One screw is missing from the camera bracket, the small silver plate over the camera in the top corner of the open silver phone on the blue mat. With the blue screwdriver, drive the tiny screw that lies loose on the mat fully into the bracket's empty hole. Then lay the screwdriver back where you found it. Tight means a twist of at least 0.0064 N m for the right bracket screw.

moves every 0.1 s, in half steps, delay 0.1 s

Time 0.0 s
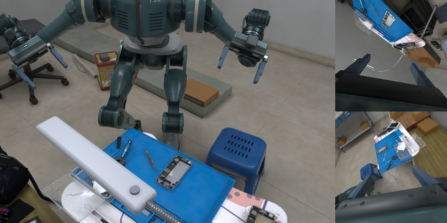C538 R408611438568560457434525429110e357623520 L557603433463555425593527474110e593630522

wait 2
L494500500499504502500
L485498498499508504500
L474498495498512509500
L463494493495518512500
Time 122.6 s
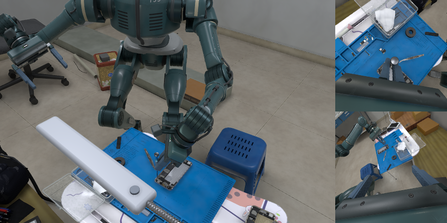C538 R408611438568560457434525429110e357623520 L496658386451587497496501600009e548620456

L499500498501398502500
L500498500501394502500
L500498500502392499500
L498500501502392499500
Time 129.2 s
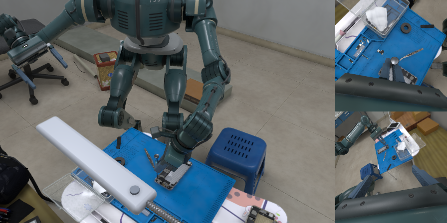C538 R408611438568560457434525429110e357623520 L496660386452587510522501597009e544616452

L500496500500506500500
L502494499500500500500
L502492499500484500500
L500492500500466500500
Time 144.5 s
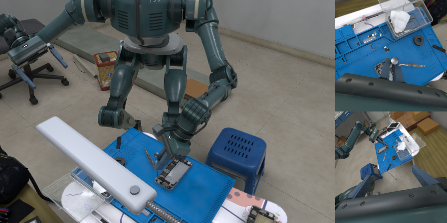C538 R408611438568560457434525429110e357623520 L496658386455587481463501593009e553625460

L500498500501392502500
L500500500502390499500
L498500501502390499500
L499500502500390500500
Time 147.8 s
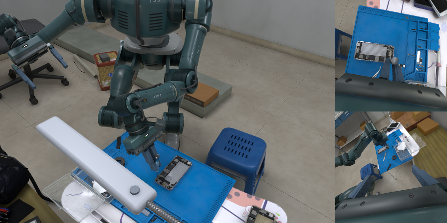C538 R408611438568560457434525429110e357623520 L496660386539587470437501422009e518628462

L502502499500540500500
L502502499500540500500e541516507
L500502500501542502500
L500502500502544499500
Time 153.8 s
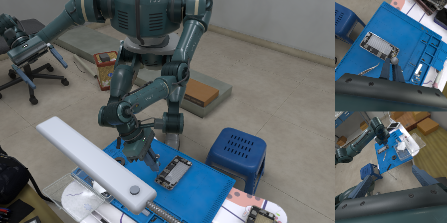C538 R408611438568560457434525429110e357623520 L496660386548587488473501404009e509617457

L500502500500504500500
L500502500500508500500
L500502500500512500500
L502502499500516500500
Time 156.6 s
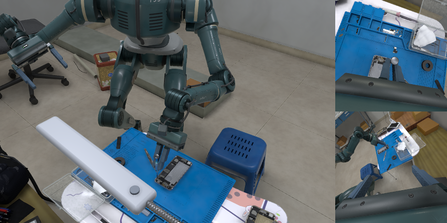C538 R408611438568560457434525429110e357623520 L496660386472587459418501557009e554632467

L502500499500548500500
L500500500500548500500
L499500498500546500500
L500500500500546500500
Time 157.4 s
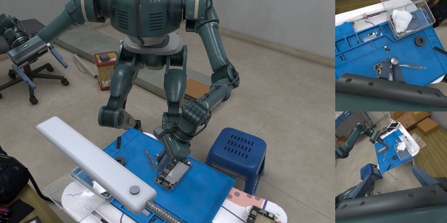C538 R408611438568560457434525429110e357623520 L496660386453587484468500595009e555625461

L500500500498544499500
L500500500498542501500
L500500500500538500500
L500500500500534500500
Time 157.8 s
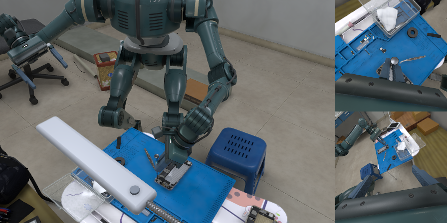C538 R408611438568560457434525429110e357623520 L496660386451587501502501600009e551619456

L500500500500530500500
L500500500500524500500
L500500500499518498500
L500500500499512498500
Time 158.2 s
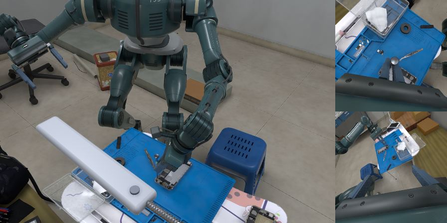C538 R408611438568560457434525429110e357623520 L496660386452587510521500598009e546614452

L500496500500506500500
L500492500500500500500
L500490500500484500500
L500492500500466500500
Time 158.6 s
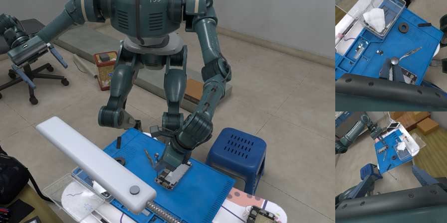C538 R408611438568560457434525429110e357623520 L496659386453587512525500597009e544613451

L500496500500444500500
L498498501500424500500
L500500500500406500500
L499500498501396502500
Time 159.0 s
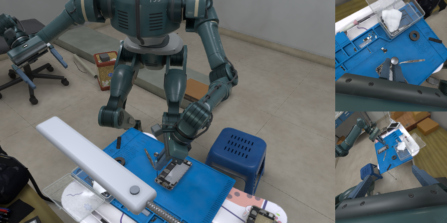C538 R408611438568560457434525429110e357623520 L496658386453588490481501598009e552621457

L499500498501392502500
L502500499500392500500
L500500500500390500500
L500500500500390500500
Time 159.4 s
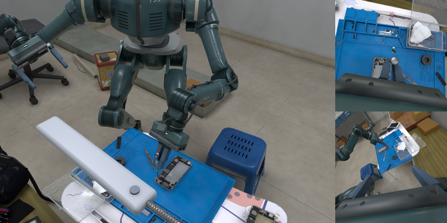C538 R408611438568560457434525429110e357623520 L496658385469587462424501565009e556630465

L500500500500390500500
L502502501500390500500
L502500499500390500500
L502500499500390500500
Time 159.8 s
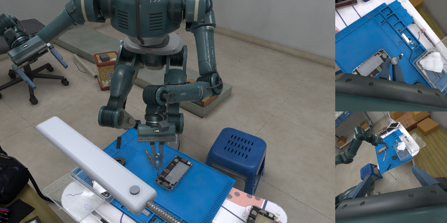C538 R408611438568560457434525429110e357623520 L496658386504587451400501492009e542634465

L500500500500392500500
L501500502499398498500
L500500500499410498500
L502502499500426500500
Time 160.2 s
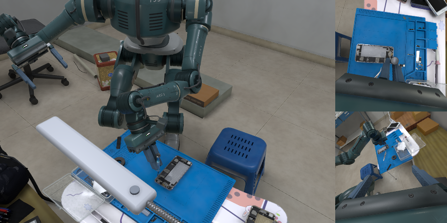C538 R408611438568560457433525429110e357623520 L497658386540587471440502420009e521628461

L502504499500446500500
L501504498500462500500
L499502498498480501500
L499502498
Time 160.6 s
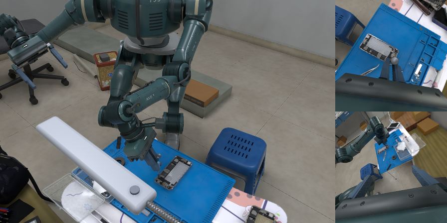C538 R408611438568560457433525429110e357623520 L497659386548587488472502404009e510618457

L500506500
L500506500
L500506500
L500504500
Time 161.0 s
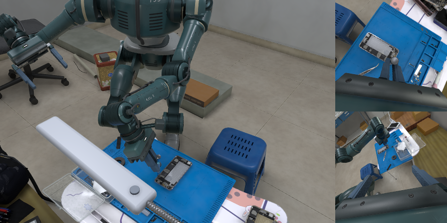C538 R408611438568560457434525429110e357623520 L497660386548587487473501404009e510617456

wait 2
L500498500
L498496501
L499494502
L497496503
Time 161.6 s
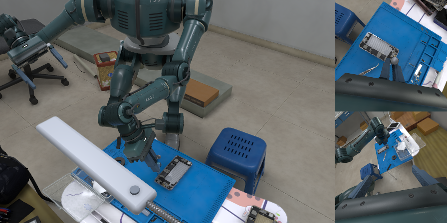C538 R408611438568560457434525429110e357623520 L497660386548587487473501404009e510617457

hold
L498502501
L498502501
L498504501
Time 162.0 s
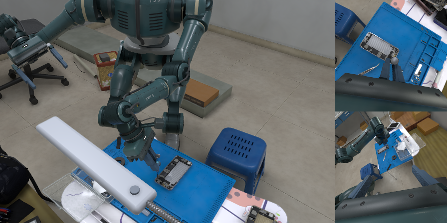C538 R408611438568560457434525429110e357623520 L496659386548587487473501404009e510617457

hold
L500502500
hold
hold
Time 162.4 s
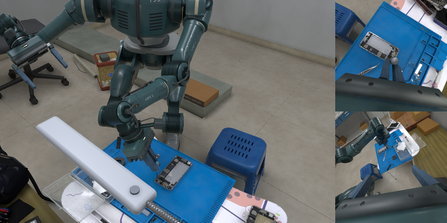C538 R408611438568560457434525429110e357623520 L496660386548587487473501404009e509617457

L500502500500504500500
L502502499500508500500
L502502499500512500500
L502502499500516500500
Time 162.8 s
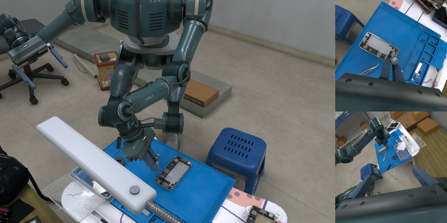C538 R408611438568560457434525429110e357623520 L496660386547587485469501405009e510618457

L500502500502520499500e522518504
L500502500502524499500
L501502502500528500500
L501502502500532500500
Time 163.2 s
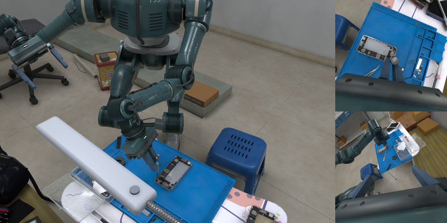C538 R408611438568560457434525429110e357623520 L496660386545587479455501411009e514622458

L500502500500534500500
L500502500500536500500
L502502499500536500500
L502502499502538499500
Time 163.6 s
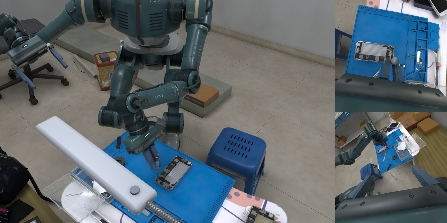C538 R408611438568560457434525429110e357623520 L496660386539587469437501422009e520628461

L502502499502540499500
L500502500500540500500
L500502500500542500500
L500502500501546502500
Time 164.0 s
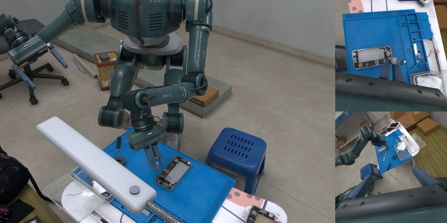C538 R408611438568560457434525429110e357623520 L496660386529587460418501443009e527632463

L502502499501548502500e550508507
L501502498500550500500
L499502498500554500500
L500502500502558499500
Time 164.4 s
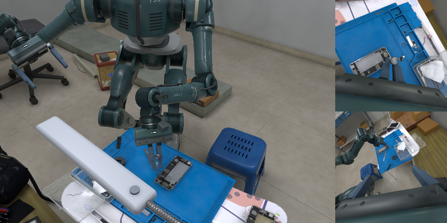C538 R408611438568560457434525429110e357623520 L496660386514587452403501474009e537634465

L500502500502560499500
L500502500500560500500
L500502500500560500500
L501502498500558500500
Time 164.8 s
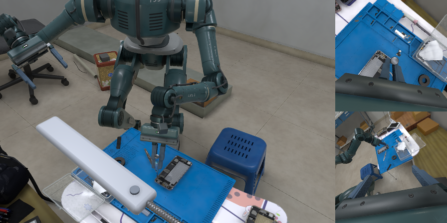C538 R408611438568560457434525429110e357623520 L496660386490587452402501522009e547634467

L501502498500554500500
L501502498500552500500
L502502499500550500500
L502502499502548499500
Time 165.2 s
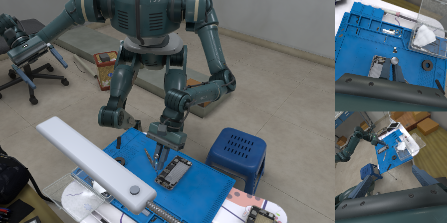C538 R408611438568560457434525429110e357623520 L496660386472587459418501558009e554632467

L500502500502548499500
L499502498500548500500
L499500498500546500500
L500500500500546500500
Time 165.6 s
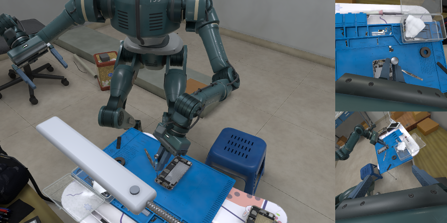C538 R408611438568560457434525429110e357623520 L496660386460587471442500582009e557628464

L500500500500546500500
L500500500498546501500
L500500500500546500500
L500500500499544498500
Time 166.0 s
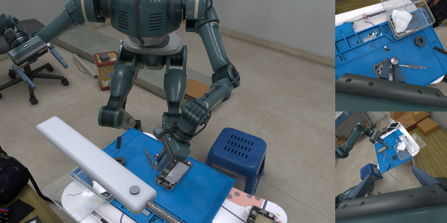C538 R408611438568560457434525429110e357623520 L496660386453587486472500596009e556624461

L500500500499544498500
L500500500498542501500
L500500500498538501500
L500502500500534500500
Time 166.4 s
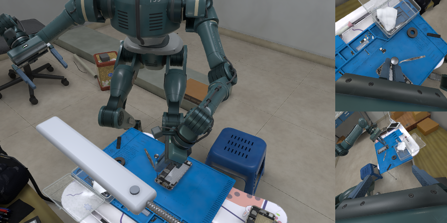C538 R408611438568560457434525429110e357623520 L496660386451587499499500600009e551619456

L500502500500530500500
L500502500500524500500
L500502500499518498500
L500500500499512498500
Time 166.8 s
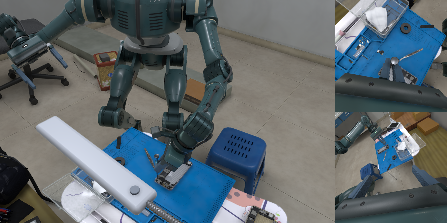C538 R408611438568560457434525429110e357623520 L496660386452587510521500598009e546614452

L500498500500506500500
L499492498500500500500
L498490499500484500500
L500490500500466500500
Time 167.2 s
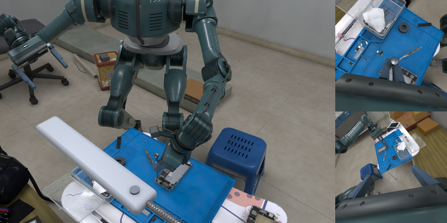C538 R408611438568560457434525429110e357623520 L496659386453587513526500596009e544613451

L501496502500442500500
L498498501500424500500
L498500501500408500500
L499500498500396500500
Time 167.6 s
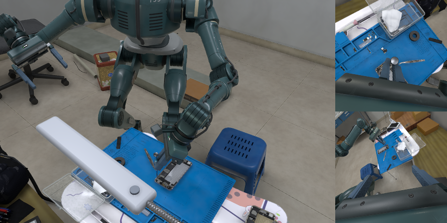C538 R408611438568560457434525429110e357623520 L496658386453588490481501598009e553621457

L499498498501392502500
L499498498501390502500
L500500500501390502500
L501500502500390500500
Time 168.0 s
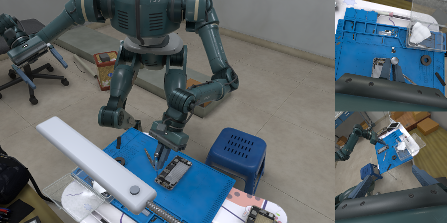C538 R408611438568560457434525429110e357623520 L496658385473587459418501557009e556629465

L501500502500390500500
L501502502500390500500
L500502500499390498500e408494481
L500500500499390498500
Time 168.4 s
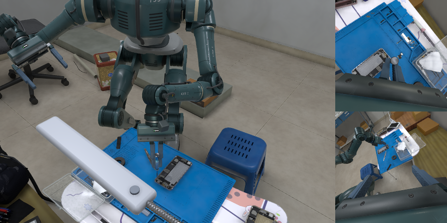C538 R408611438568560457434525429110e357623520 L496658386509587452402501483009e543634465

L500498500500392500500
L501500502500398500500
L501502502500412500500
L500502500500426500500
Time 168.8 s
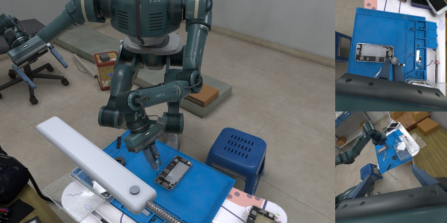C538 R408611438568560457433525429110e357623520 L496658386540587471440501420009e522628460

L501502498500446500500
L499502498499462498500
L500504500498480501500
L500504500
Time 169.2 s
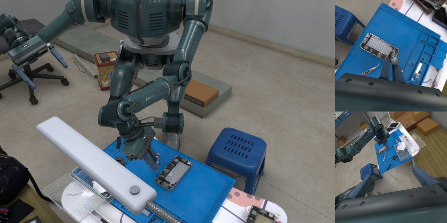C538 R408611438568560457433525429110e357623520 L496659386548587487470502405009e511617456

L502506499
L502506499
L500504500
hold
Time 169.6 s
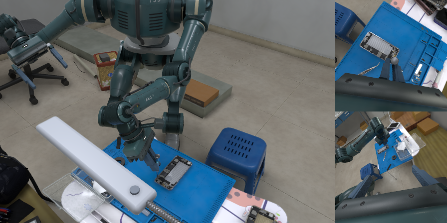C538 R408611438568560457434525429110e357623520 L496660386548587487473501404009e510617456

L500502500
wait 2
L500502500500502500500
L500502500500506500500
L502502499500512500500
L502502499500516500500
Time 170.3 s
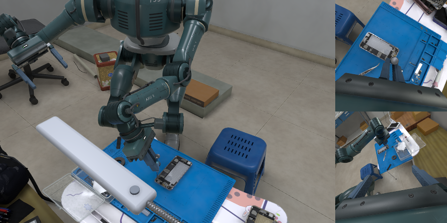C538 R408611438568560457434525429110e357623520 L496660386547587486470501405009e511618457

L500502500502520499500
L500502500502522499500
L500502500500526500500
L500502500500530500500e531524508
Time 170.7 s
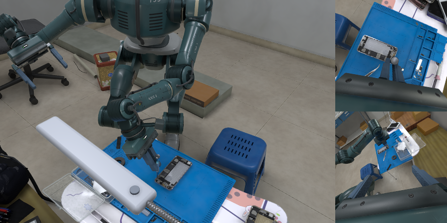C538 R408611438568560457434525429110e357623520 L496660386545587479457501410009e514622458

L500502500500532500500
L500502500500532500500
L500502500500532500500
L500502500502534499500
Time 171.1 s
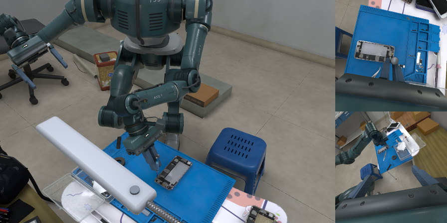C538 R408611438568560457434525429110e357623520 L496660386539587469437501422009e520627460

L500502500502536501500
L502502499501536502500
L502502499500538500500
L500502500500540500500
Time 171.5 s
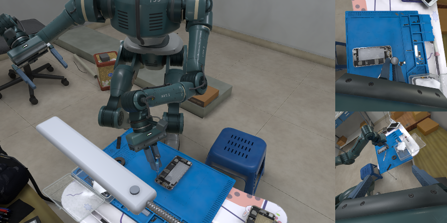C538 R408611438568560457434525429110e357623520 L496660386530587461420501440009e527631462

L500502500500542500500
L500502500500544500500
L500502500502546499500
L500502500502548499500e549502505
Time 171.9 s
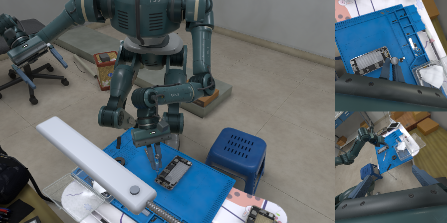C538 R408611438568560457434525429110e357623520 L496660386517587453405501468009e535634464

L502502499500550500500
L502502499500552500500
L499502498500552500500
L499502498500550500500
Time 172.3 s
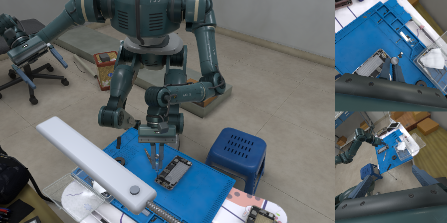C538 R408611438568560457434525429110e357623520 L496660386499587451400501504009e545634466

L500502500500550500500
L500502500502552499500
L502502499502550499500
L501502498500548500500
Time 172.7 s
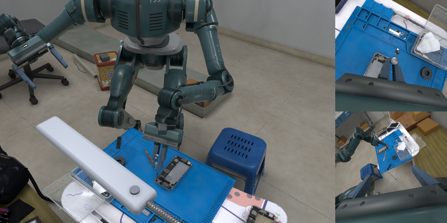C538 R408611438568560457434525429110e357623520 L496660386481587455408501540009e552632466

L500502500500546500500
L500502500500544500500
L500502500500544500500
L502502499500544500500
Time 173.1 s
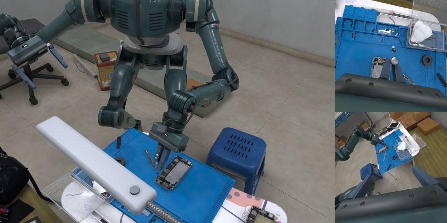C538 R408611438568560457434525429110e357623520 L496660386467587463426501567009e557630465

L500502500500542500500
L500502500500542500500
L499502498499542498500
L500502500499542498500
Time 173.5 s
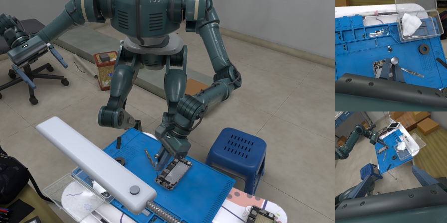C538 R408611438568560457434525429110e357623520 L496660386457587475450500587009e558627463

L500502500500542500500
L500502500500542500500
L500502500500540500500
L500502500499538498500
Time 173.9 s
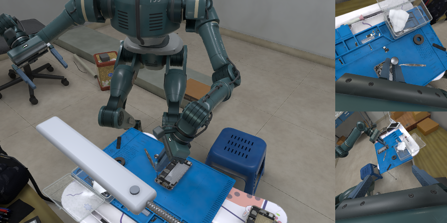C538 R408611438568560457434525429110e357623520 L496660386452587489478500598009e556623459

L500502500499538498500
L500502500500538500500
L500502500500534500500
L500502500500532500500
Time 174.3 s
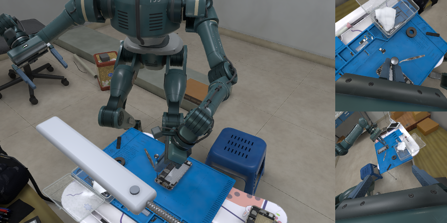C538 R408611438568560457434525429110e357623520 L496660386451587501502500600009e551618455

L500502500498526499500
L500502500498522501500
L499502498500516500500
L499502498500512500500
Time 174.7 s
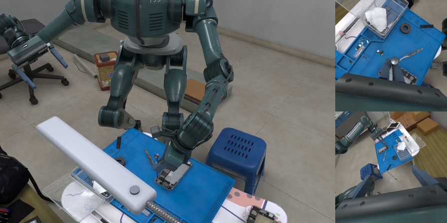C538 R408611438568560457434525429110e357623520 L496660386452587510522501598009e546614452

hold
hold
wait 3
L500498500
L500494500499498498500
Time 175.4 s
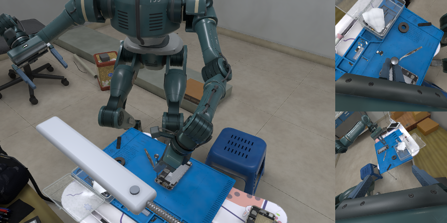C538 R408611438568560457434525429110e357623520 L496660386452587513527501596009e544612451

L500490500500486500500
L500490500500472500500
L500494500500452500500
L498496501500438500500
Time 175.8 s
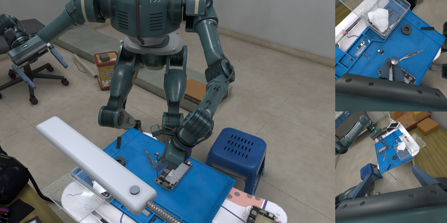C538 R408611438568560457434525429110e357623520 L496658386452587508517501598009e548615452

L498498501501422502500
L499500498501410502500
L499500498502404499500
L499498498502404499500
